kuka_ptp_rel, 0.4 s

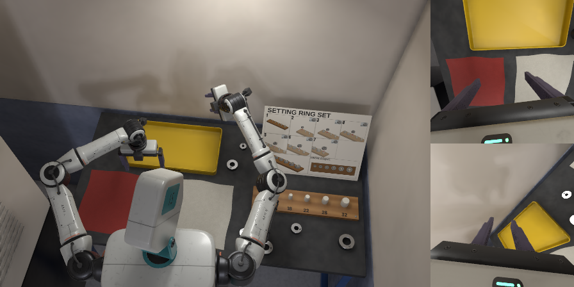R joints 91 23 -61 58 75 -72 93, 735 -128 280, 58 36 -73, -66 -33 -68, 50. L joints 107 28 -97 87 -75 92 -122, 497 127 170, 0 0 -100, 0 -100 0, 128. Torso joints 349. Base. Camera -393 -199 1739, 54 3 -84, 3 -100 -2

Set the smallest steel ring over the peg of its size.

R: PTP_REL {A1 -0.88, A2 -4.74, A3 -18.21, A4 -10.22, A5 -0.83, A6 -5.96, A7 -9.25}
L: PTP_REL {A1 -0.15, A2 0.03, A3 0.08, A4 0.08, A5 -0.14, A6 -0.01, A7 0.06}
SET_torso({t1 0.9})
